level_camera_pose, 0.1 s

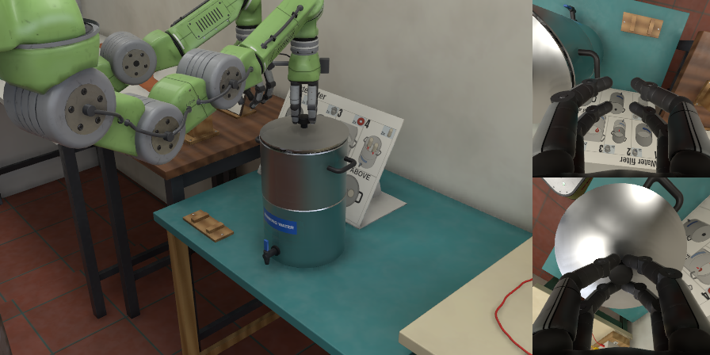R 69 541 1285, 0 100 -1, 13 1 99, 1, tips 20 -8 145, 18 10 147, -18 6 145, -18 -6 146. L -52 545 1416, 0 100 0, -75 0 66, 22, tips 18 19 146, 18 -19 147, -18 -19 146, -18 19 146. Base. Camera 886, -1 47 88, 100 3 0
R517635571500600499513501599001t500500500i500500500m500500500r500500500 L487636604500600500425500566022t500500500i500500500m500500500r500500500 B500500500

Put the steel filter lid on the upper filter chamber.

R517637571500600499513501599000t499512494i500477488m500481490r500522488 L487636604500600500425500566021m500499500r500499500
